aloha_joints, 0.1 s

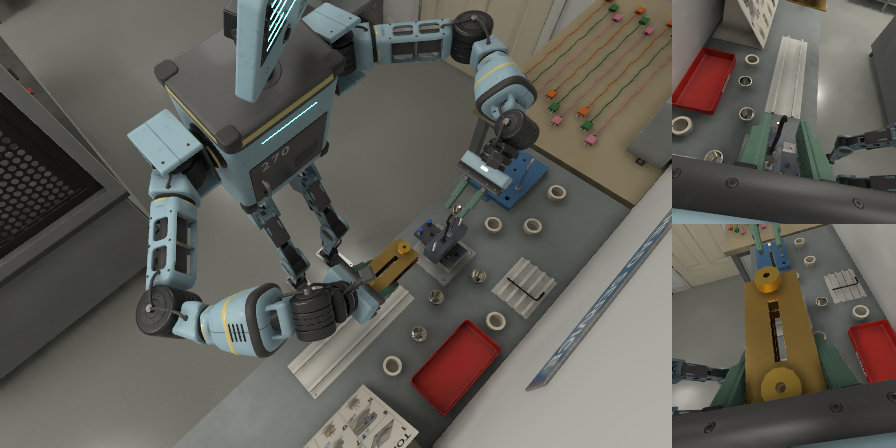R joints 97 43 -67 90 -61 69 -45, 525 -104 299, 0 79 -62, 100 -1 -1, 58. L joints 111 50 -94 90 -42 59 -63, 525 150 261, 0 -79 -61, -100 0 0, 28. Torso joints 479. Base. Camera 726 -322 1086, -40 27 -88, 68 72 -9
[1.938, 0.877, -1.639, 1.573, -0.729, 1.033, -1.107, 0.25, 1.699, 0.744, -1.166, 1.579, -1.060, 1.208, -0.791, 0.53, 0.479, 0.000, 0.000, 0.000]

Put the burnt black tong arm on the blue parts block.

[1.919, 0.850, -1.644, 1.583, -0.746, 0.993, -1.095, 0.25, 1.698, 0.746, -1.164, 1.581, -1.057, 1.205, -0.792, 0.43, 0.480, 0.000, 0.000, 0.000]
